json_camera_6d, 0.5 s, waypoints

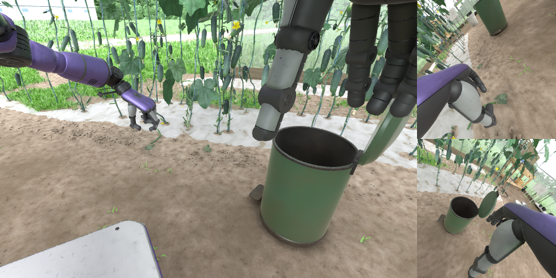R 157 -43 285, 0 86 51, 88 -24 41, 168, tips 26 -19 216, 37 182 218, 7 183 219, -22 184 213, -49 181 180. L -373 -54 1237, 0 86 51, -98 -9 16, 28, tips 28 -45 196, 29 -121 198, 11 -76 129, -17 -70 115, -37 -69 104. Camera 688, 0 -86 -51
{"right": {"position": [0.157, -0.043, 0.285], "rotation": [-0.478, -0.446, 0.757, 0.878, -0.241, 0.413], "gripper": 0.168, "thumb": [0.026, -0.019, 0.216], "index": [0.037, 0.182, 0.218], "middle": [0.007, 0.183, 0.219], "ring": [-0.022, 0.184, 0.213], "little": [-0.049, 0.181, 0.180]}, "left": {"position": [-0.373, -0.054, 1.237], "rotation": [-0.180, 0.500, -0.847, -0.984, -0.092, 0.155], "gripper": 0.028, "thumb": [0.028, -0.045, 0.196], "index": [0.029, -0.121, 0.198], "middle": [0.011, -0.076, 0.129], "ring": [-0.017, -0.070, 0.115], "little": [-0.037, -0.069, 0.104]}}

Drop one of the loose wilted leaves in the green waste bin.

{"right": {"position": [0.157, -0.043, 0.286], "rotation": [-0.478, -0.446, 0.757, 0.878, -0.241, 0.413], "gripper": 0.168, "thumb": [0.026, -0.018, 0.216], "index": [0.037, 0.182, 0.218], "middle": [0.007, 0.183, 0.219], "ring": [-0.022, 0.184, 0.213], "little": [-0.049, 0.181, 0.180]}, "left": {"position": [-0.357, 0.032, 1.261], "rotation": [-0.580, 0.409, -0.705, -0.815, -0.292, 0.501], "gripper": 0.028, "thumb": [0.029, -0.044, 0.196], "index": [0.028, -0.121, 0.198], "middle": [0.011, -0.076, 0.130], "ring": [-0.017, -0.070, 0.115], "little": [-0.037, -0.068, 0.104]}}
